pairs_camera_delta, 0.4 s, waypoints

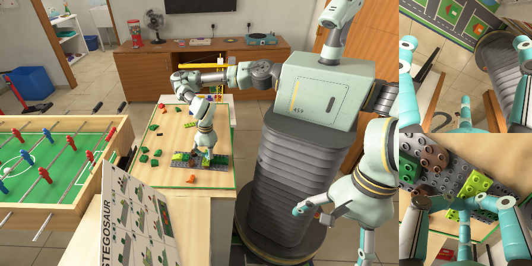R 32 103 933, 5 78 62, 99 5 -15, 0, tips 0 -7 132, 5 2 132, -5 2 132. L 291 202 444, 5 78 62, -84 -31 45, 142, tips 0 82 147, 71 -41 147, -71 -41 147. Base. Camera 708, -5 -78 -62

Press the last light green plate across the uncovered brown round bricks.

R: position x=-2 y=-21 z=-16 rotation rx=+0.0 ry=-0.1 rz=+0.1 grip=+16 thumb thumb_x=+0 thumb_y=+16 thumb_z=-13 index index_x=-23 index_y=-12 index_z=-22 middle middle_x=+23 middle_y=-12 middle_z=-22 | L: position x=+0 y=-1 z=+0 rotation rx=+0.0 ry=+0.0 rz=+0.0 | base forward=+0 left=+0 turn_left=+0.0
